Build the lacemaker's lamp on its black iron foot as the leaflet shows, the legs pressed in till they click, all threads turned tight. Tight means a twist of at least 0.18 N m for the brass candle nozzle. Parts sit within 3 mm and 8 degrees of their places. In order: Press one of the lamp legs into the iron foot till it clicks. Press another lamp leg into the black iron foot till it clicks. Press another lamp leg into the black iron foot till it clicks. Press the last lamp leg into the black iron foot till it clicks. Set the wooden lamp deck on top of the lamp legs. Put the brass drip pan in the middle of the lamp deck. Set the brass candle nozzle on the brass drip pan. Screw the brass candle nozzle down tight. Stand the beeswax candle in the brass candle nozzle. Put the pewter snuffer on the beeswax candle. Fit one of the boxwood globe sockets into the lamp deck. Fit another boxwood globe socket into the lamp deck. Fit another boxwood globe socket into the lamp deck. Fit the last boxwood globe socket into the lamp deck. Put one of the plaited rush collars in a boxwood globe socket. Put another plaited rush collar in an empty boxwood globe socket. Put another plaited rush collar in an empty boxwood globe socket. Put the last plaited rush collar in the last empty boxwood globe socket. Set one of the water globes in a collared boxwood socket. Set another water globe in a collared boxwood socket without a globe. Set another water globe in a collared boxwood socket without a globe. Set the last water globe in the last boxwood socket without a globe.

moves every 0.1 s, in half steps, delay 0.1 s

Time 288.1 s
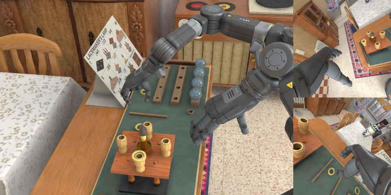C538 R477700503500600500400500494050t515514625i523579625m507579625r490540566l479539559e555651564 L532639391500600500600500505096t515512623i521394624m504394625r487393622l472396602e586632331

R501610535
R500612517
R503612506
R503596500
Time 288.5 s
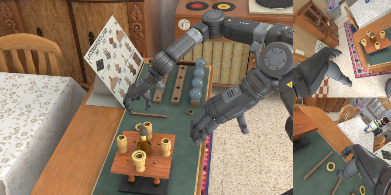C538 R476722509500600500400500495050t515514625i523579625m507579625r490540566l479539559e557660565 L532639391500600500600500505096t515512623i521394624m504394625r487393622l472396602e586631331

R504570499e494532489
R503540500e497516494
R501518501e496504496
hold
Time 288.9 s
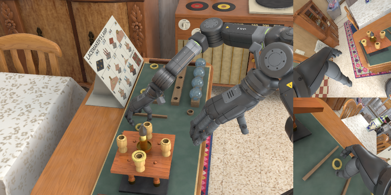C538 R476735509500600500400500495050t515514625i523579625m507579625r490540566l479539559e556664564 L532639391500600500600500505096t515512623i521394624m504394625r487393622l472396602e586632331

hold
R501496499
hold
hold
hold
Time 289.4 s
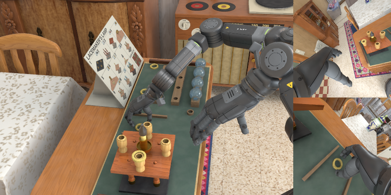C538 R476735509500600500400500495050t515514625i523579625m507579625r490540566l479539559e556664563 L532639391500600500600500505096t515512623i521394624m504394625r487393622l472396602e586632331

R501496499
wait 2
R503498500
hold
R503500500
R501508501
R500518500500502500500
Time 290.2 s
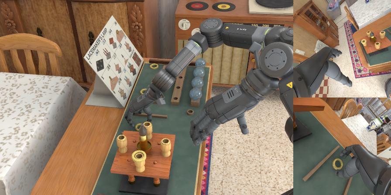C538 R476735509500600500400500495050t515514625i523579625m507579625r490540566l479539559e556664563 L532639391500600500600500505096t515512623i521394624m504394625r487393622l472396602e586632331

R500524500
R500522500
hold
hold
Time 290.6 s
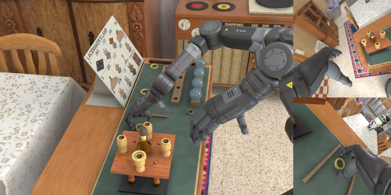C538 R476740509500600500400500496050t515514625i523579625m506579625r490540566l479539559e555666562 L532639391500600500600500505096t515512623i521394624m504394625r487393622l472396602e586632331

R503502503
hold
Ri501500500
R503500503
R503498503
Ri500501500
R503496503m499501501
hold
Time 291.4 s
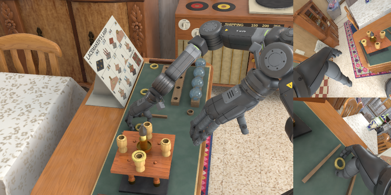C538 R476740509500600500400500496050t515514625i524580625m506579625r490540566l479539559e555666562 L532639391500600500600500505096t515512623i521394624m504394625r487393622l472396602e586632331

hold
R501498501
Ri500499500
hold
Rm501500499
R503500503
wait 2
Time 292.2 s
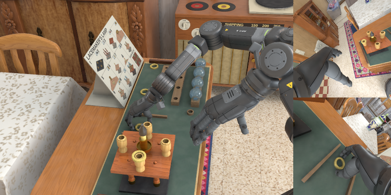C538 R476740509500600500400500496050t515514625i524579625m507580625r490540566l479539559e556666563 L532639391500600500600500505096t515512623i521394624m504394625r487393622l472396602e586632331

hold
Rt500503500i500497500m500498500
Rt500505500i500495500m500495500
hold
Rt500505500i500495500m500496500
Rt500505500i500495500m500496500
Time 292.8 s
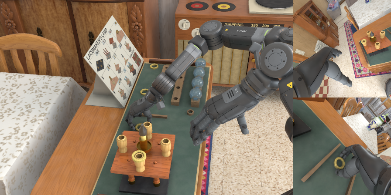C538 R476740510500600500400500496043t515517625i524575625m507575625r490540566l479539559e556666563 L532639391500600500600500505096t515512623i521394624m504394625r487393622l472396602e586632331

Ri500494500m500496501
Rt500500499i499499500m500496501
Rt500503500i499498500m499500500
Rt500508499i499496499m500499499r500500499l500500499
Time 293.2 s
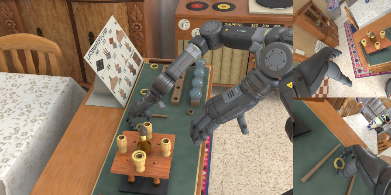C538 R476740510500600500400500496041t515517625i524573626m507572626r490540566l479539559e556666563 L532639391500600500600500505096t515512623i521394624m504394625r487393622l472396602e586632331

Rt500511499i500495499m500498499r500500497l501500497
Rm500497499
Ri500494499m500496499r500500497
Rr500500497l501500498
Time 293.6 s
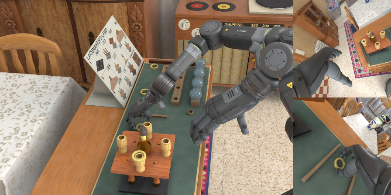C538 R476740510500600500400500496039t515519625i524573626m506572625r490540563l479539557e556666563 L532639391500600500600500505096t515512623i521394624m504394625r487393622l472396602e586632331

Ri499494499l500500498
hold
Rr500501497l500500498
R503494500
R501484499
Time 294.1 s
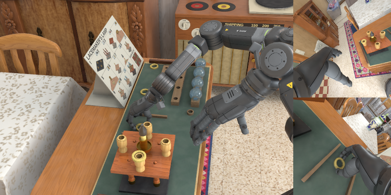C538 R476740509500600500400500496039t515519625i524573626m507572625r490541559l479539554e556666563 L532639391500600500600500505096t515512623i521394624m504394625r487393622l472396602e586632331

R501480499t501509498r500501498l500501498
hold
hold
Rr500501499l500501499
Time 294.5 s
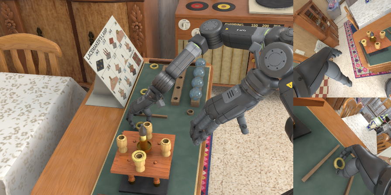C538 R476737509500600500400500496039t515519624i524573626m507572625r490542557l478541551e556665563 L532639391500600500600500505096t515512623i521394624m504394625r487393622l472396602e586632331

hold
R501494499
R503478500
R503454500
R501422501
R500398497e501450510
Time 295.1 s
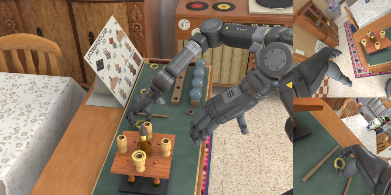C538 R476732509500600500400500496039t515519624i524573626m507572625r490542557l478541551e556662564 L532639391500600500600500505096t515512623i521394624m504394625r487393622l472396602e586632331

R499384484
R496388465
R489400438
R483420415
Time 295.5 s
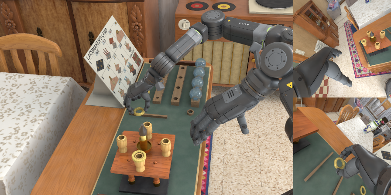C538 R475711505500600500400500496039t515519624i524573626m507572625r490542557l478541551e554653562 L532638391500600500600500505096t515512623i521394624m504394625r487393622l472396602e585632331

R482440397e449470424
R480452387e448470414
R479458385
R479462385t502509499m499496499
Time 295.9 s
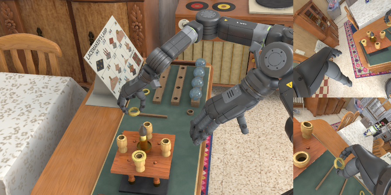C538 R471699485500600500400500496039t515519624i524573626m507572625r490542557l478541551e544648546 L532639391500600500600500505096t515512623i521394624m504394625r487393622l472396602e586632331

R480460387
R480460387
R480464390e478484390
R482470400e486486395
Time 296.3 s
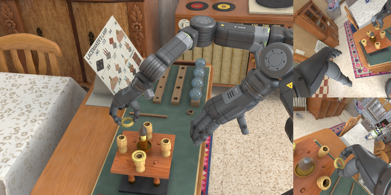C538 R467692462501600500400501496039t516519624i524573626m506572625r490542557l478541551e538645525 L532639390500600500600500505096t515512623i521394624m504394625r487393622l472396602e586632331

R487490431e493494425
R493508462
R499514490
hold
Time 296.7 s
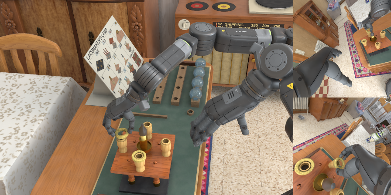C538 R464691449500600500400500496039t516519624i524573626m506572625r490542557l478541551e537645514 L532639390500600500600500505096t515512623i521394624m504394625r487393622l472396602e586631331

hold
R503498503
hold
R501500501
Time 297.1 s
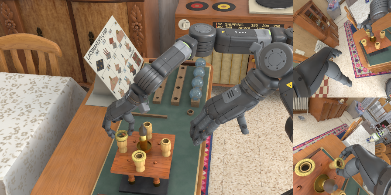C538 R464692449500600500400500496039t516519624i524573626m506572625r490542557l478541551e537645515 L532639390500600500600500505096t515512623i521394624m504394625r487393622l472396602e586631331

R500502503t500509499
R500506503
R500506503
R501508501
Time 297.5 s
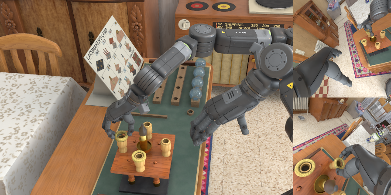C538 R464693449500600500400500496039t515519624i524573626m506572625r490542557l478541551e537646514 L532639390500600500600500505096t515512623i521394624m504394625r487393622l472396602e586631331

R503506503
R503504503
R503500503
hold
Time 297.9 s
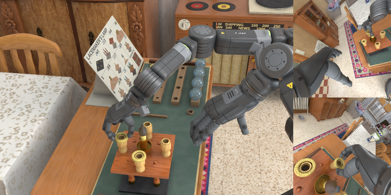C538 R464695449500600500400500496039t515519624i524573626m506572625r490542557l478541551e537646514 L532639390500600500600500505096t515512623i521394624m504394625r487393622l472396602e586631331

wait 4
R503496503
hold
Rt499509499m501496499
hold
hold
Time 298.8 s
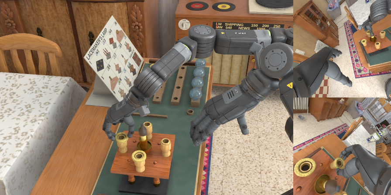C538 R464695449500600500400500496039t514519625i524573626m507572625r490542557l478541551e537646515 L532639390500600500600500505096t515512623i521394624m504394625r487393622l472396602e586631331

Rt501505499i500498499m500498499
Rt501500500i500501500m499500500
Rt501499500m499501500
Rt501499500i500502500m499502500
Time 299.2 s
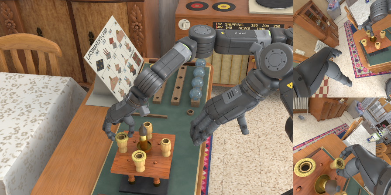C538 R464695449500600500400500496041t515517625i524574626m506573625r490542557l478541551e537646515 L532639390500600500600500505096t515512623i521394624m504394625r487393622l472396602e586631331

Rt500498500i500502500m500503500
Rt500497500i500503500m500503500
Rt500496500i500505500m500505500r500499502l500500502
Rt500498500i500504500r500498506l500499503
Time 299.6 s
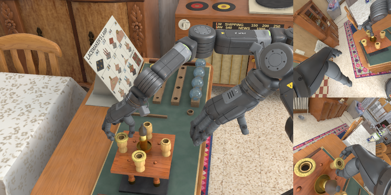C538 R464695449500600500400500496047t515515625i524577626m506576625r490542557l478541552e537646515 L532639390500600500600500505096t515512623i521394624m504394625r487393622l472396602e586631331

Ri500502500l501498504
Rl501499505
Rr500500502
Rm501500500r500500502l500500503
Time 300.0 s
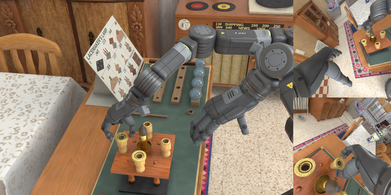C538 R464695449500600500400500496050t515514625i524579625m506579625r490540563l479540557e537646515 L532639390500600500600500505096t515512623i521394624m504394625r487393622l472396602e586631331

R503486503r500500502
R503466503r500500502l500500502
R504462524500504500500r500500502
R511482562500512500500
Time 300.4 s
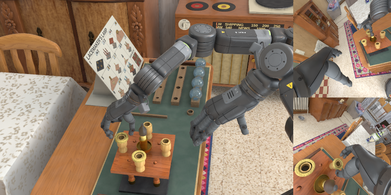C538 R464690450500600500400500496050t515514625i524579625m507579625r490540565l479539559e537644515 L532639390500600500600500505096t515512623i521394624m504394625r487393622l472396602e586631331

R515510598500520500500e510498581
R517528616500524500500e514504591
R517536619500524500500e517508585
R518538617501524499500 Le501498501
